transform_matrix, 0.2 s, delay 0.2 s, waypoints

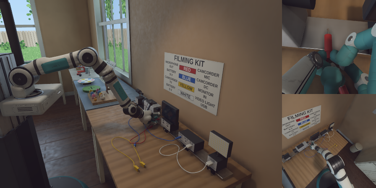R 801 154 26, 73 38 -57, -14 -74 -66, 21, tips 0 23 110, 26 -8 108, 7 4 141, 16 -19 81, -7 -5 142. Base. Camera 625 -966 649, 6 94 -34, 100 -7 -2
matrix: 0.669 -0.140 0.730 0.801 -0.563 -0.736 0.375 0.154 0.485 -0.662 -0.571 0.026; gripper: 0.021; thumb: 0.000 0.023 0.110; index: 0.026 -0.008 0.108; middle: 0.007 0.004 0.141; ring: 0.016 -0.019 0.081; little: -0.007 -0.005 0.142
base: 0.000 0.000 0.000

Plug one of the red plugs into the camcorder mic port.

matrix: 0.666 -0.141 0.733 0.801 -0.566 -0.735 0.373 0.154 0.486 -0.663 -0.569 0.028; gripper: 0.022; thumb: 0.000 0.028 0.100; middle: -0.007 -0.004 0.130; ring: 0.012 -0.016 0.094; little: 0.006 0.003 0.131
base: 0.000 0.001 0.000
